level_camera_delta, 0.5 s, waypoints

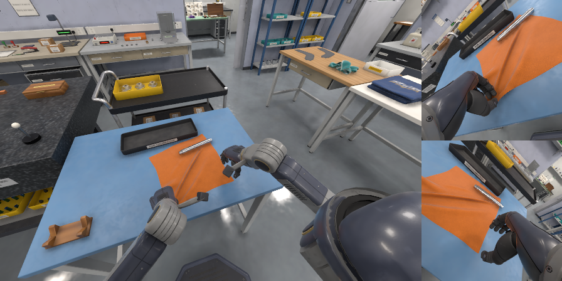R 76 507 340, -2 100 3, -48 -3 88, 59, tips 15 10 124, 21 83 125, 4 84 125, -12 84 122, -27 87 110. L -139 564 217, -1 100 4, 48 4 -88, 4, tips 16 -40 122, 21 -59 124, 4 -59 124, -12 -55 122, -28 -57 110. Base. Camera 1378, 0 72 70, 100 0 0

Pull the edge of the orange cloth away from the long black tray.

R499500501500500500499t500501500i500499500m500499500r500500500l500500500 L500505496498500500507t499507502i500499501m500499500r500500500l500500500 B500500500
